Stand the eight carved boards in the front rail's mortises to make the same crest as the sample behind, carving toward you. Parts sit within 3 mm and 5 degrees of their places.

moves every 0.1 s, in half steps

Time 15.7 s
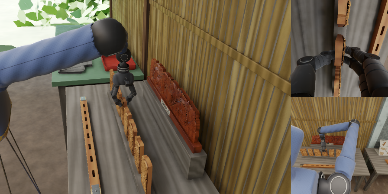C529 R477677563500600500404500473014t500480676i515517678m485517678e471559460

R479444497e475436498
R455456494e479450494
R431476493e491478492
R411490507e496492511
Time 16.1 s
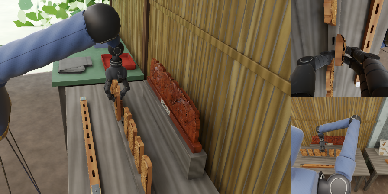C529 R467669562500600500404500473014t500480676i515517678m485517678e466548459

R408496531e499498538
R408498558e498500565
R412496576e495500583
R418496586e492502592
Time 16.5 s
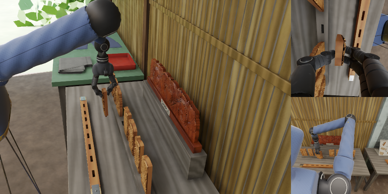C529 R451669572500600500404500473014t500480676i515517678m485517678e465547471

R421496589e490504596
R422498588e486506597
R420498587e483508597
R416500583e479508595
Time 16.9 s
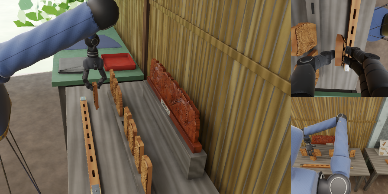C529 R433669593500600500404500473014t500480676i515517678m485517678e462547493

R413500577e476508589
R412504563e477510580
R417508548e479514568
R438514532e486516549
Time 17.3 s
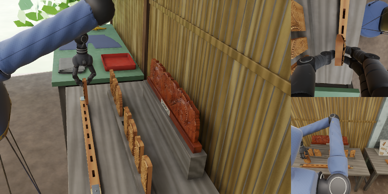C529 R417671604500600500404500473014t500480676i515517678m485517678e456548510

R460518518
R481510508
R494502502
hold
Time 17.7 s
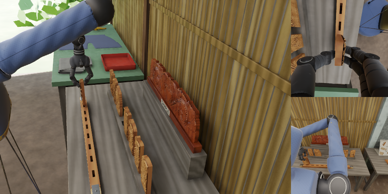C529 R412673607500600500404500473014t500480676i515517678m485517678e455550515

hold
hold
R495502504
R495506504
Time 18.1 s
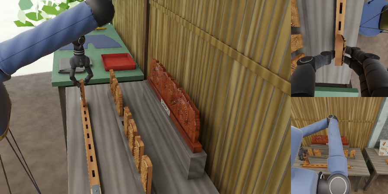C529 R412674607500600500404500473014t500480676i515517678m485517678e456550515

R495508504
R495508504
R495508504
R496510501
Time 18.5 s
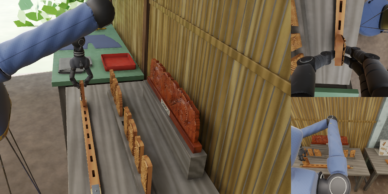C529 R412676608500600500404500473014t500480676i515517678m485517678e456552516

R497510500
R497510500
R498508501
R498510501
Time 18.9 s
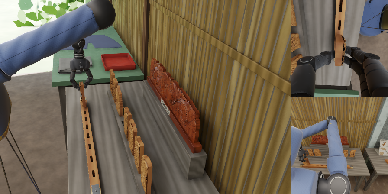C529 R412679608500600500404500473014t500480676i515517678m485517678e456553517

R498510501
R497510500
R497508500
R497508500
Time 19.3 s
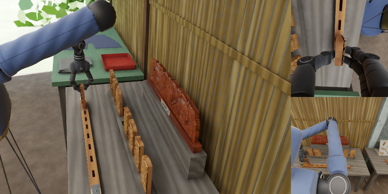C529 R412681608500600500404500473014t500480676i515517678m485517678e457555517

R497508503
R497508503
R497498500
hold
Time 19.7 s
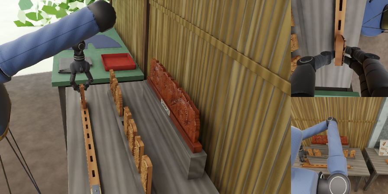C529 R412682607500600500404500473014t500480675i515517678m485517677e457556517

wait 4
Rt500516494i500486495m500486495
Rt500506498i500495498m500495498
Rt500499500i500501500m500501500
Rt500498500i500502500m500502500
Rt500498500i500502500m500502500
hold
R497496500t500497500i500503500m500503500
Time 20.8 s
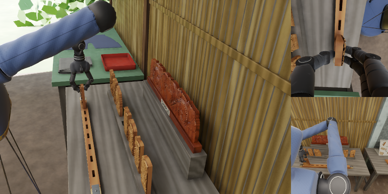C529 R412682607500600500404500473019t500477676i515520678m485519678e457556517

R500480494t500491500i500510500m500510500
R503460485
R506436471t500494500
R510422460t500499500
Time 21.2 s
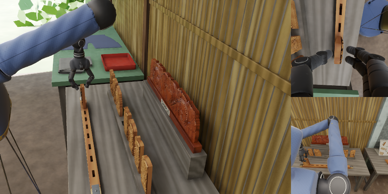C529 R413677605500600500404500473035t500470676i515528678m485527678e457551512

R525426447e506454427
R538442431e511462414
R552460419e519476399
R558476414e522488397
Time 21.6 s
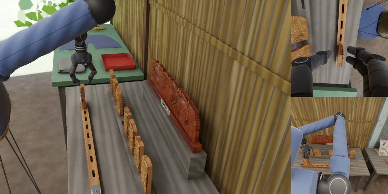C529 R421662590500600501404500473037t500469676i515529678m485529678e459543494

R561488411
R561494411
R562498413
R564498411e511506396
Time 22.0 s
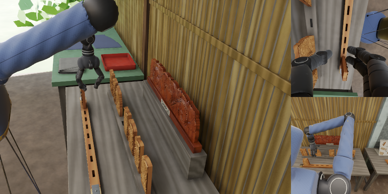C529 R432661573500600501404500473037t500469676i515529678m485529678e464543471

R564500411e495482399
R561500411e482468402
R561500411e485482402
R564500411e492504402
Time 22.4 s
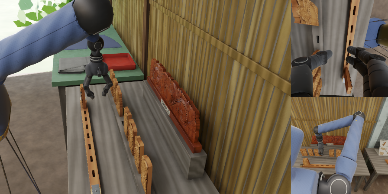C529 R447661552500600501404500473037t500469676i515529678m485529678e461539450

R566500411e495514402
R565500413e490516403
R564500411e487518405
R561500411e486520410
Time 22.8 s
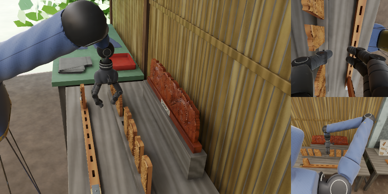C529 R462662532499600501404500473037t500469676i515529678m485529678e459542429

R562498413e485520412
R562500413e482520418
R564500411e479520420
R564500411e479522423
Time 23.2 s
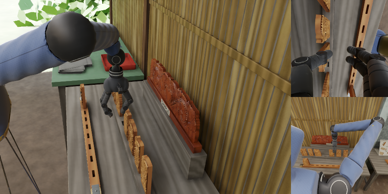C529 R475663513499600501404500473037t500469676i515529678m485529678e455546411

R564500411e478522429
R564500411e478522435
R562500413e478522437
R563498414e479524442
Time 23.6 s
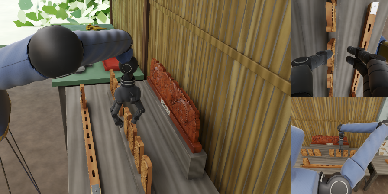C529 R487663496499600501404500473037t500469676i515529678m485529678e450550396

R557498419e480518452
R549498429
R539496448
R525498465
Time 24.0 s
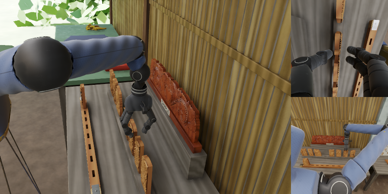C529 R500664478499600501404500473037t500469676i515529678m485529678e446554387

R510498484
hold
hold
hold
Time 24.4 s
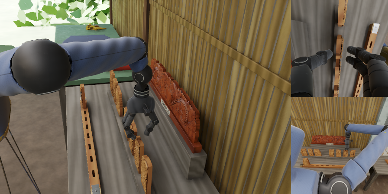C529 R502664476500600500404500473037t500469676i515529678m485529678e446554386

hold
R498518501t500503500i500496500m500496500
R499540498t500502500i500498500m500498500
R499566498t500510498i500492498m500492498e516532500
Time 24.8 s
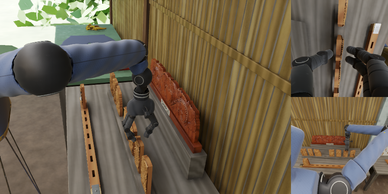C529 R502666476500600500404500473034t500471676i515528678m485528678e447556386

R497578500t500504500i500495500m500495500e517534501
R497566503t500503501e514532501
R496546501t500502501i500497501m500498501e510528499
R496520501t500503501i500496501m500496501e505516496
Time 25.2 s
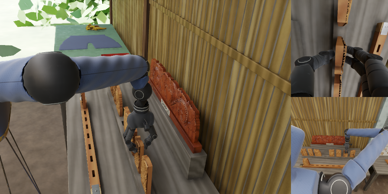C529 R502682476500600500404500473024t500476676i515522678m485522678e450562388

Rt500504500i500495500m500496500
Rt500504500i500495500m500495500
Rt500502500i500494500m500495500
Ri500499500m500499500
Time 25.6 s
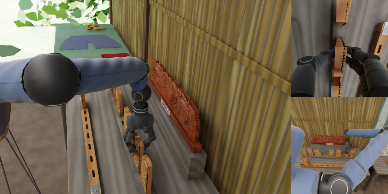C529 R502683476500600500404500473017t500479677i515519679m485519678e450562387

Rt500510496i500492497m500493497
Rt500520491i500486493m500487494
Rt500525488i500481491m500482492
Ri500482492
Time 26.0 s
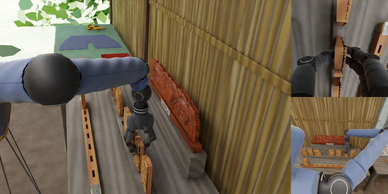C529 R502683476500600500404500473014t500480676i515517678m485517678e450562387

Rt500523490
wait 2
R498476501
R497454503
R493442501
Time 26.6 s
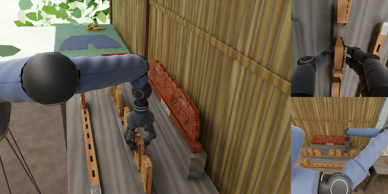C529 R502679476500600500404500473014t500481676i515517678m485517678e449561387

R482444497
R459458493e478488477
R435474492e475496468
R423488505e483500477
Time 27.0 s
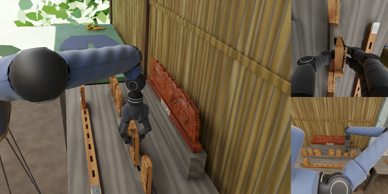C529 R494671475500600500404500473014t500481676i515517678m485517678e444558382

R421494528e497498497
R426496561e515490527
R433498584e529482552
R439498597e536480569
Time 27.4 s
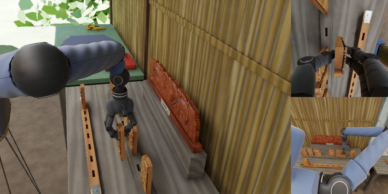C529 R479670485501600500404501473014t500481676i515517678m485517678e447555387

R445496602e538480578
R447498604e539482582
R450496604e537484587
R450498604e536486591
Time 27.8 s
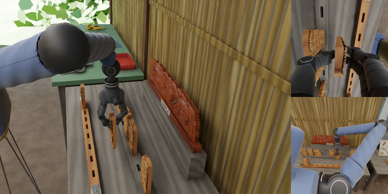C529 R469670506500600499404500473014t500481676i515517678m485517678e455549406

R450498604e531488595
R448496605e528488594
R448496605e527492598
R451496605e522492600
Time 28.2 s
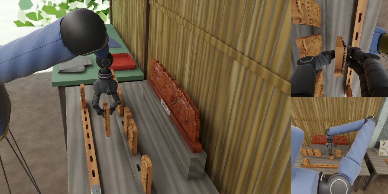C529 R459670528500600499404500473014t500481676i515517678m485517678e461545428

R451498603e518496601
R451498603e515498600
R451496603e511498602
R450496604e506500603
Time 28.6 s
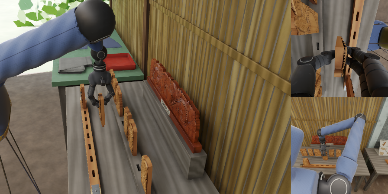C529 R449670550500600499404500473014t500481676i515517678m485517678e464543451

R447498604e502502604
R444498601e499504603
R440498596e495504599
R431498588e491504594
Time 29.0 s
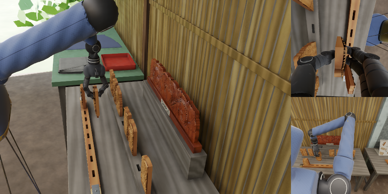C529 R438670571500600499404500473014t500481676i515517678m485517678e463543475

R423500579e489506591
R419504559e490508577
R423510540e491512560
R440518522
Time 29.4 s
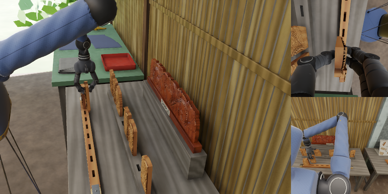C529 R423672584500600500404500473014t500481676i515517678m485517678e460543492

R464520513
R484512506
R494502502
hold
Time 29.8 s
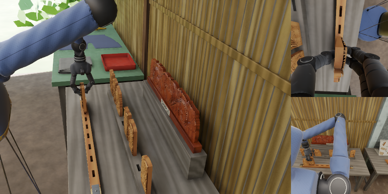C529 R418675586500600500404500473014t500481676i515517678m485517678e460546496

hold
R496498501
R495502504
R495504510
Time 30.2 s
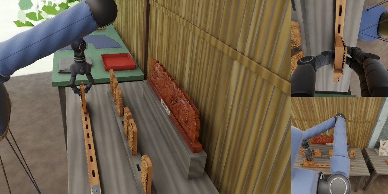C529 R418676586500600500404500473014t500481676i515517678m485517678e460546496

R495506510
R497506505
R497508503
R497508500
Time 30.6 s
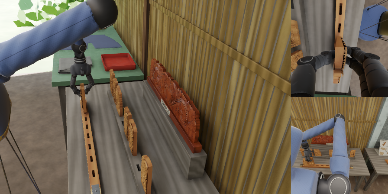C529 R418678587500600500404500473014t500481676i515517678m485517678e460547498

R497510500
R497510503
R497510503
R498510501
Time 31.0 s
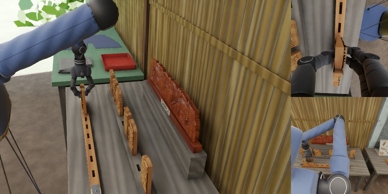C529 R418680587500600500404500473014t500481676i515517678m485517678e461549499

R497510500
R496510501
R496508501
R497508503
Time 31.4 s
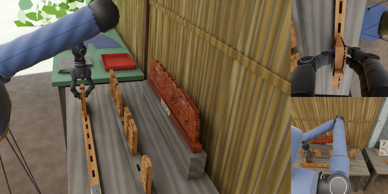C529 R418683587500600500404500473014t500481676i515517678m485517678e462551500

R498508501
R498510501
R497498503
hold
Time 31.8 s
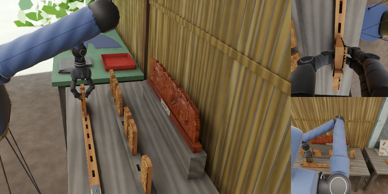C529 R418683587500600500404500473014t500481676i515517678m485517677e462552500

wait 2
R497498500
hold
Rt500515494i500488496m500488496
Rt500504499i500497499m500497499
Rt500499500i500501500m500501500
Rt500498500i500502500m500502500
Rt500498500i500502500m500502500
